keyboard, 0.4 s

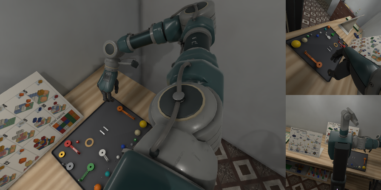R -144 573 355, 1 100 -1, -42 0 -91, 33, tips 15 23 124, 24 71 125, 7 70 126, -10 41 66, -22 39 60. Base. Head -62 58. Camera 694, 0 85 53, 100 0 0

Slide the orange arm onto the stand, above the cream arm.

> d12 f38 s15 q14 x1
